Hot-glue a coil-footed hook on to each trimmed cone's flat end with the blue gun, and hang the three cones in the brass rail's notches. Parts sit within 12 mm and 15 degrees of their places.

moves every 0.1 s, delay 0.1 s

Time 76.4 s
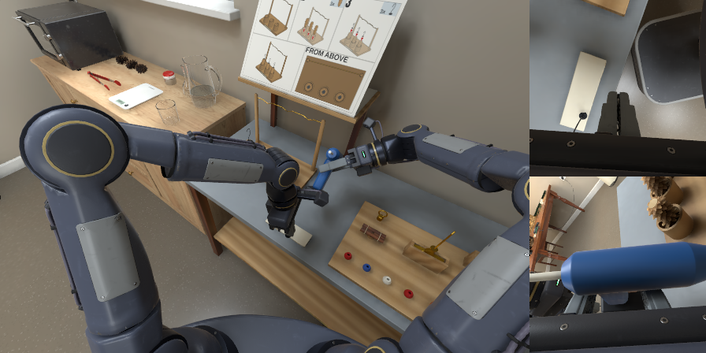C548 R542619363413549508544570556047e593556288 L516640329519598492463500407002e443545303

R510500497 L489487557500472500500
L489486558501471500500
L489485559501471501500
L488485558501472501500
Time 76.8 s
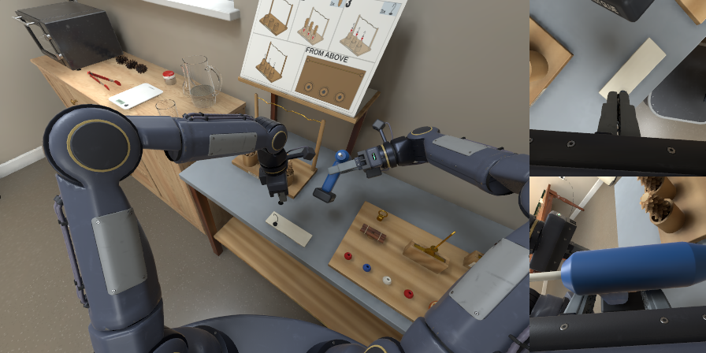C548 R546619362413549508544570556047e594557287 L512634354521598500505499400002e444547306

L489486557501472501500
L488486558501471501500
L489486558501471500500
L489486557501472499500
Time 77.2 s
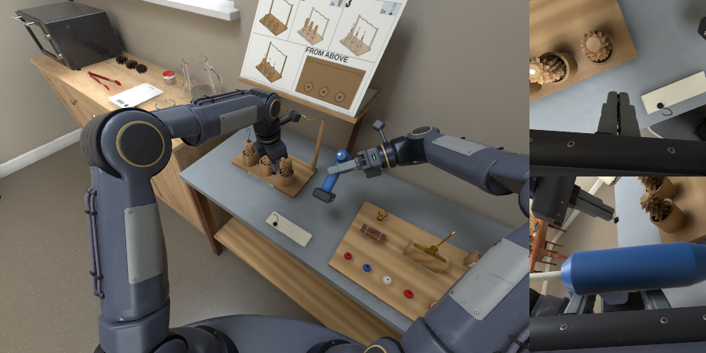C548 R546619362413549508544570556047e594557287 L507628380517598509545500411002e450552313

L490487552501475499500
L491489545501478500500
L493491533501483500500
L495494520501489500500
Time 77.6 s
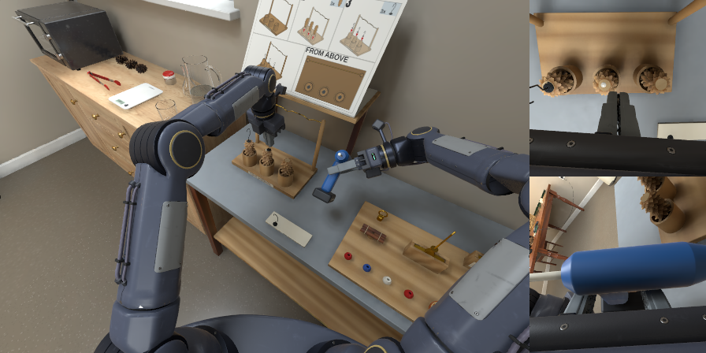C548 R546619362413549508544570556047e594556287 L504623401514598514574500433002e459562322

L497496510
L499498503501498500500
hold
hold
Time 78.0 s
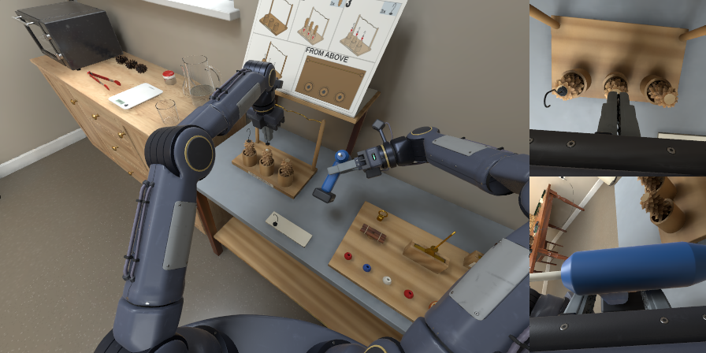C548 R546619362413549508544570556047e594556287 L503622405512598516579500438002e462567324

hold
hold
R499499499 L498500499
R498499499
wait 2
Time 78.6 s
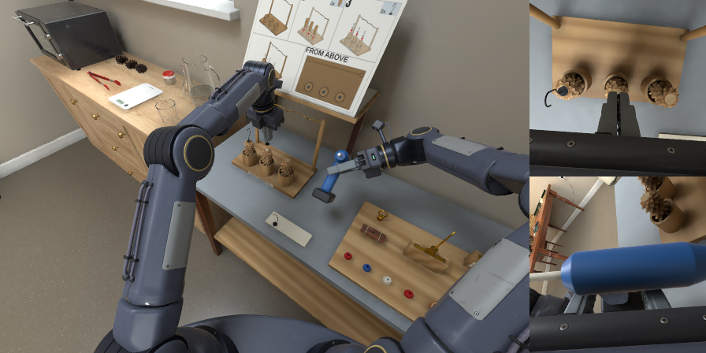C548 R545620362413549508544570556047e594556287 L503622405512598516579500438002e462567324

hold
L499509499
L500518499
L500518499
L499512499
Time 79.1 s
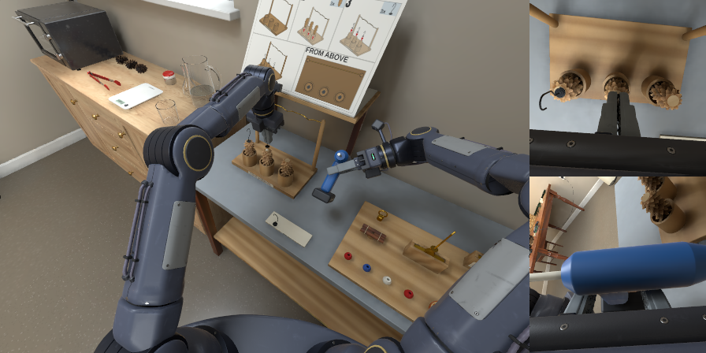C548 R545620362413549508544570556047e594556287 L503626405512598516579500438002e461567325

hold
L499501499
hold
hold
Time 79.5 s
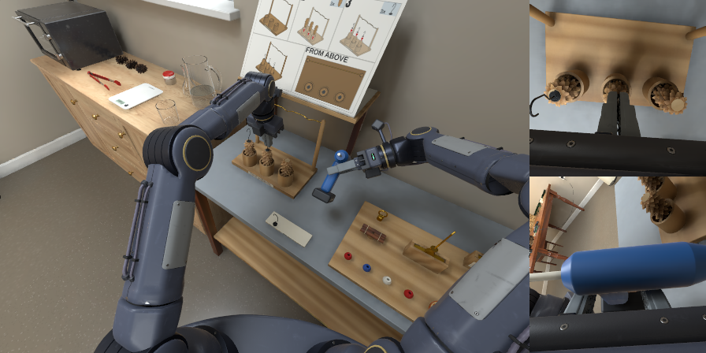C548 R545619362413549508544570556047e594556287 L503629405513598517579500438002e461567325

L499499499
hold
hold
hold
L499499499500500500529
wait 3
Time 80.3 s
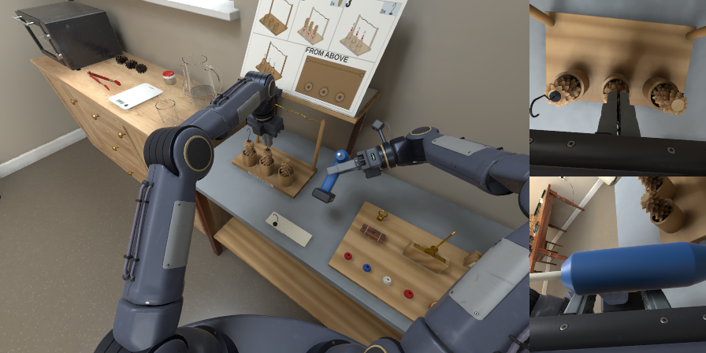C548 R545620362413549508544570556047e594556287 L503629405512598516579500438002e461567325

hold
hold
hold
L499488498
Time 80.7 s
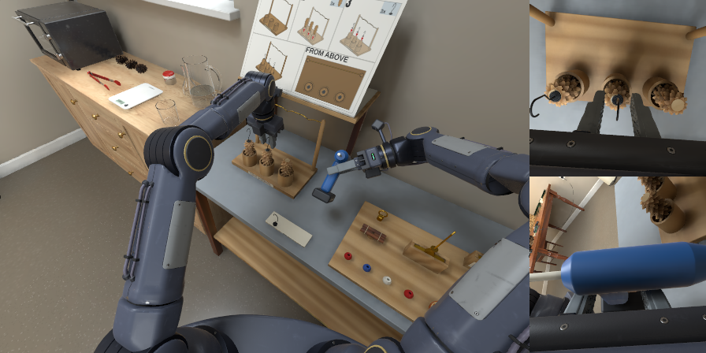C548 R545620362413549508544570556047e594556287 L503629405512598516579500438031e461567325

L498475497500501499500
L497468490500506499500
L497471481500512500500
L498482472500519500500
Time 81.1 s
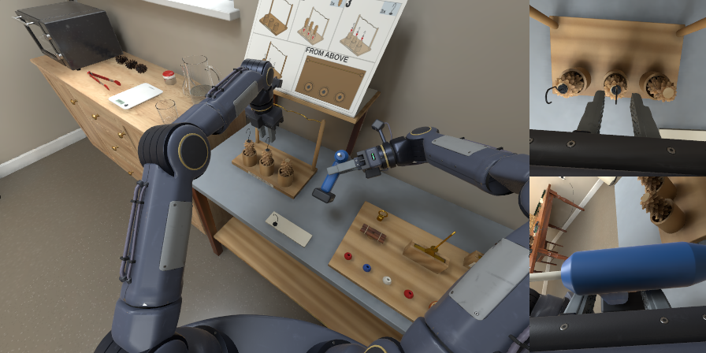C548 R545620362413549507544570556047e594556287 L502619403514598515575500434031e460565323

L498495464500526500500
L498504462500529500500
L498507463500530500500
L500512465500530500500
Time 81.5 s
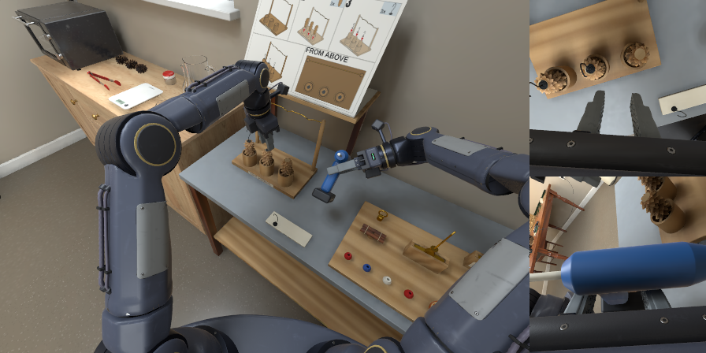C548 R545619362413549507544570556047e594557287 L502618388518598510545500411031e452555316

L503515468499530500500
L505518469499530500500
L506521471500530500500
L506523470500530500500
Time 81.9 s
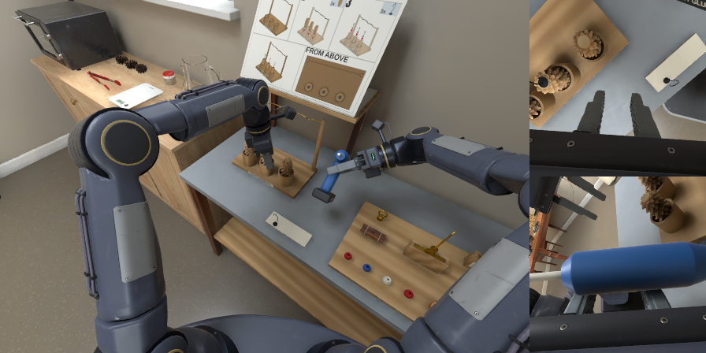C548 R545620362413549507544570556047e594557287 L503625375521598500501500400031e445553313

L506524467500530500500
L505525465500529500500
L505525463500529500500
L505524463499527500500
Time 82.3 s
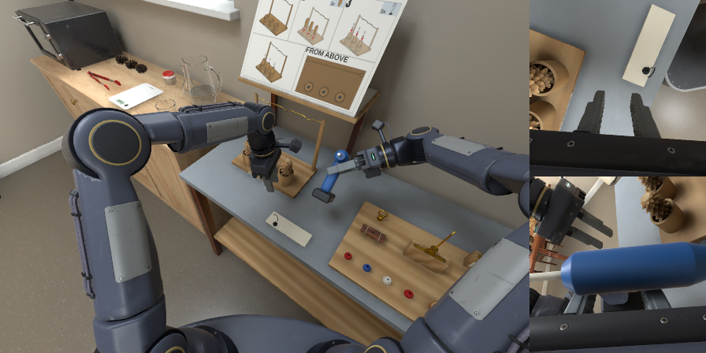C548 R545620362413549507544570556047e594557287 L506636361518598492458500409031e442553313

L505522466499524500500
L503517473500519500500
L502511481500513499500
L500505490500507499500
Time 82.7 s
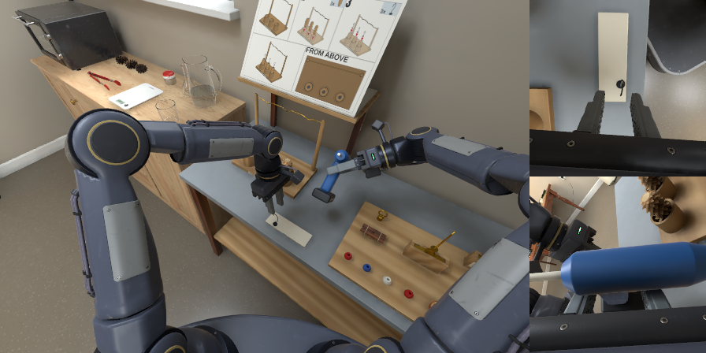C548 R545620362413549508544570556047e594557287 L507645348515598486431500428031e441554314

hold
hold
L500508499
L501517498
